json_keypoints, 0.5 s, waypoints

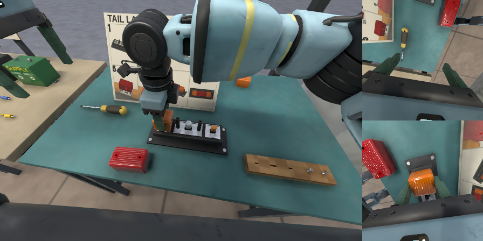R 451 73 89, 0 1 -100, 100 -9 0, 55. L 437 300 235, 0 0 -100, -100 9 0, 110. Base. Head 4 52. Camera 214 5 384, 61 4 -79, 6 -100 0
{"right": {"points": [451.0, 72.3, 208.7, 414.1, 76.6, 88.6, 488.8, 69.5, 88.8]}, "left": {"points": [437.2, 300.5, 355.0, 372.4, 306.3, 235.0, 501.9, 294.5, 235.0]}, "base": [0.0, 0.0, 0.000], "head": [0.063, 0.907]}

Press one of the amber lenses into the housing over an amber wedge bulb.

{"right": {"points": [449.8, 75.2, 202.2, 418.0, 77.1, 81.6, 485.8, 70.7, 82.8]}, "left": {"points": [437.3, 300.4, 355.0, 372.4, 306.2, 235.0, 501.9, 294.4, 234.9]}}
